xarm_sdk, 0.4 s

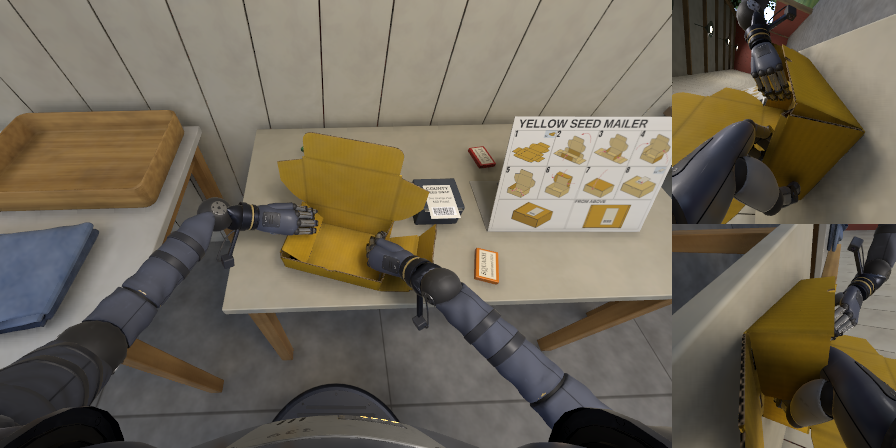R 502 -120 32, 78 -14 -61, 16 99 -2, 0, tips 16 44 121, 22 56 126, 5 53 125, -13 51 121, -28 50 110. L 560 94 46, 51 -35 -79, 25 94 -25, 41, tips 16 -25 124, 20 -83 125, 3 -79 126, -13 -71 122, -28 -90 109. Base. Head 0 55. Camera 116 -1 686, 58 0 -82, 0 -100 0
right.set_servo_cartesian([501.7, -120.3, 32.3, -178.6, 52.8, 171.8])
right.set_gripper_position(0)
right.move_thumb(16.4, 43.7, 121.3)
right.move_index(21.8, 55.6, 125.9)
right.move_middle(4.9, 53.0, 125.3)
right.move_ring(-12.7, 50.7, 121.1)
right.move_little(-27.8, 50.2, 109.6)
left.set_servo_cartesian([559.8, 93.7, 45.7, -162.3, 34.2, 175.2])
left.set_gripper_position(366)
left.move_thumb(15.5, -24.7, 123.6)
left.move_index(19.6, -83.1, 125.0)
left.move_middle(2.7, -79.0, 125.9)
left.move_ring(-12.8, -71.4, 121.6)
left.move_little(-27.6, -90.2, 108.9)
base.move(0.0, 0.0, 0.0)
head.move(0.1, 54.9)

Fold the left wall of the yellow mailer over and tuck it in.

right.set_servo_cartesian([501.0, -121.0, 20.6, -177.8, 54.9, 172.6])
right.set_gripper_position(5)
right.move_thumb(20.9, 76.1, 101.1)
right.move_index(18.8, 30.6, 112.9)
right.move_middle(5.0, 41.1, 118.4)
right.move_ring(-12.1, 47.1, 119.4)
right.move_little(-27.3, 48.8, 109.1)
left.set_servo_cartesian([564.7, 102.6, 28.5, -170.5, 30.5, 170.9])
left.set_gripper_position(231)
left.move_thumb(15.9, -24.8, 123.5)
left.move_index(20.7, -71.2, 124.5)
left.move_middle(3.9, -68.9, 124.4)
left.move_ring(-12.0, -70.5, 121.8)
left.move_little(-27.5, -90.3, 109.0)
